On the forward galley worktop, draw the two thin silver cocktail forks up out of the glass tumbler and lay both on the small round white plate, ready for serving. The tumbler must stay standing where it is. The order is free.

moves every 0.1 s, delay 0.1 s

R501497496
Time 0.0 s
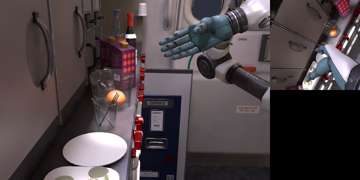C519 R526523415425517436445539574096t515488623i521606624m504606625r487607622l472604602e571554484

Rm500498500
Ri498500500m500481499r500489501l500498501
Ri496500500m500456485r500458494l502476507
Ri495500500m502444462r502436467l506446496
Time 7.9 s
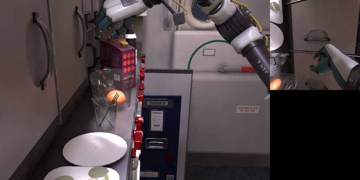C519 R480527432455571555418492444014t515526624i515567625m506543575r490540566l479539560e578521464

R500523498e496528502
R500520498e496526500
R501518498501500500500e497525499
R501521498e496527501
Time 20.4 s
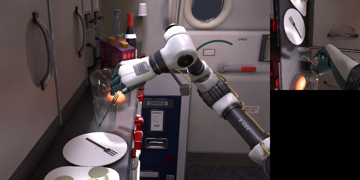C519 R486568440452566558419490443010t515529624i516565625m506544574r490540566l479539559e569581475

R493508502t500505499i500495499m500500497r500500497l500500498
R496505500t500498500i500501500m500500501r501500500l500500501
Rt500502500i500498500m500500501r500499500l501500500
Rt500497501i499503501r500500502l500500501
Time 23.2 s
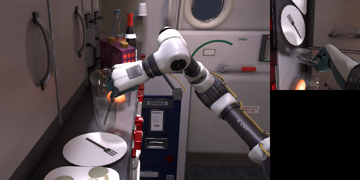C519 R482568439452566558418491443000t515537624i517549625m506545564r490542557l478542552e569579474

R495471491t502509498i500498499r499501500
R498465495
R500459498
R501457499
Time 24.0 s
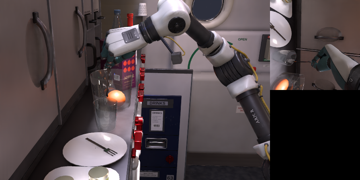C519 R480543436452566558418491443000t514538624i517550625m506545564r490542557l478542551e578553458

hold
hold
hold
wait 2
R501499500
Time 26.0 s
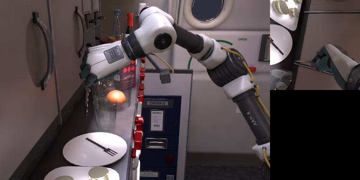C519 R467554414440562551433497426000t515538624i517550625m506545564r490542557l478542551e571550450

R494531472503491499500
R503525476502494498500
R513521479502497497500
R519519482502499496500
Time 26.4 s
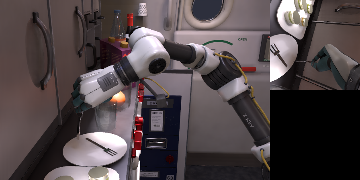C519 R465566403437561547442502419000t515538624i517550625m506545564r490542557l478542551e567552449

R521519483502500495500
R519521485502500493500
R517523487503500493500
R516526491503500493500
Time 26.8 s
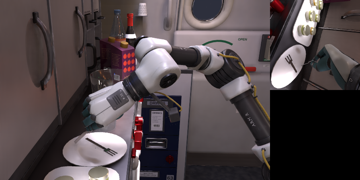C519 R472575396441565549442509419000t517538624i517550625m506545564r490542557l478542551e568551448

R515528495503501493500
R512526499502501494500
R509522501502500495500
R505514500501500497500t500505499i500499500
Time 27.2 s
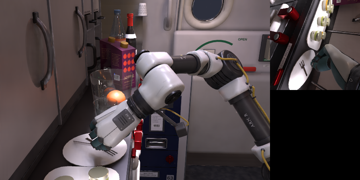C519 R478587395448568552443517420000t517538624i517550625m506545564r490542557l478542551e567551448

R502505498t499500500i500501500
R500498496t500498500i500502501
R499495495t500495500i499503501
R498495495t500490500i498513501m500499503r500500502l500499501
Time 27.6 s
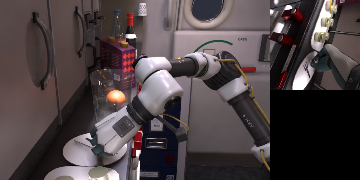C519 R478589394449568552443519420000t517535624i517551626m506545564r490542557l478542551e566551447

R498495496t499490500i498518501m500499506r500499504l500498504
R499496497t499496500i499509499m500500506l500499503
Rt499503500r501497504l501498504
Ri500497499m500500502r500498504l501498503
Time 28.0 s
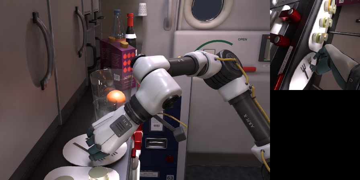C519 R476589392449568552443519420012t516527624i515565626m507544570r490541560l478540555e565550445

Rt499503500m500500502l501499503
Rm500500502r500500502
R502496500t500495500i500505500m500500502r500500502l501500502
R504488499t500495500m500500502
R507478499t500495500i500505500r500501501l500500501
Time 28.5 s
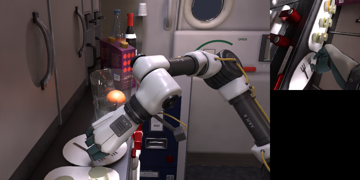C519 R476588393449568552443519420010t515529625i515565625m507544573r490539565l479538559e565550445

R513469502t500496500i500504500m500500501r500501501l500501501
R518464507t500495500i500505500
R524462515t500494500i500506500
R528465520
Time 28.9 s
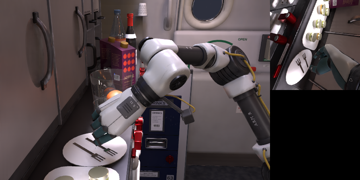C519 R481576394449568552443519420019t515523625i515571625m507544574r490540566l479539560e570547445

R528468521t500494500i500506500
R526471518t500495500
R521476514t500495500i500505500
R516481511
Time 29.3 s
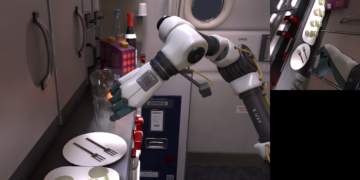C519 R492564402449568552444519420028t515517625i515577625m507544574r490540566l479539560e578547451

R509489505
hold
R501499499
hold
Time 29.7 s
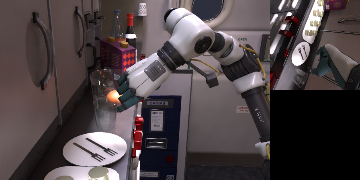C519 R495561404449568552443519420032t515515625i515579625m507544574r490540566l479539560e582547452

hold
hold
hold
hold
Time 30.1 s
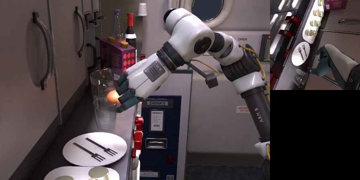C519 R495561404449568552443519420032t515515625i515579625m507544574r490540566l479539560e582547452

hold
hold
hold
hold
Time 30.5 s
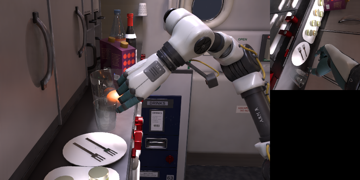C519 R495561404449568552443519420032t515515625i515579625m507544574r490540566l479539560e582547452

done
